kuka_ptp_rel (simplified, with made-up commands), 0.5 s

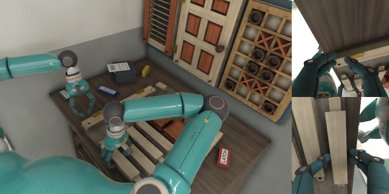R joints 128 55 -72 139 109 -86 -34, 292 -69 37, 1 -1 -100, -83 55 -1, 46, tips 0 -32 146, 12 31 147, -12 31 146. L joints 118 73 -74 105 -59 85 7, 459 136 63, -19 -27 -94, 61 -78 11, 18, tips 0 18 146, 12 -17 147, -12 -17 147. Torso joints 370. Base. Camera -155 -243 742, 75 14 -65, 24 -97 6

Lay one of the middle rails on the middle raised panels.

R: GRIP(20.7)
R: SET_thumb({thumb_x 0.0, thumb_y 7.4, thumb_z -0.3})
R: SET_index({index_x 0.0, index_y -8.7, index_z 0.5})
R: SET_middle({middle_x 0.0, middle_y -9.2, middle_z 0.9})
L: GRIP(18.8)
